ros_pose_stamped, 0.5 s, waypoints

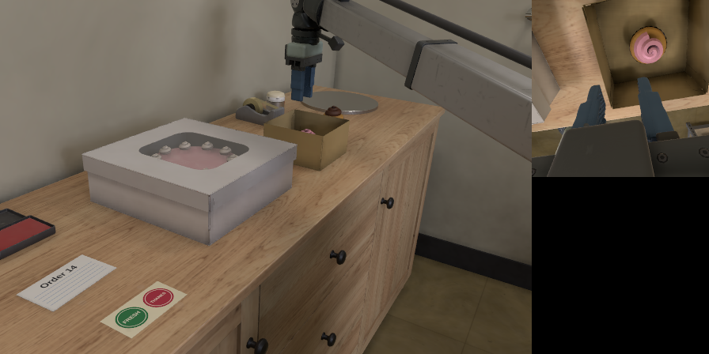R 1050 246 174, 0 0 -100, 70 -71 0, 38. Camera -84 624 467, 89 -23 -40, -24 -97 4
pose: {position: {x: 1.0498, y: 0.2462, z: 0.1742}, orientation: {x: 0.925, y: 0.379, z: 0.000, w: 0.001}}
gripper: {position: 0.0379}

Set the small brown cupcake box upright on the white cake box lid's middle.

pose: {position: {x: 1.0304, y: 0.2683, z: 0.0829}, orientation: {x: 0.924, y: 0.383, z: 0.000, w: 0.001}}
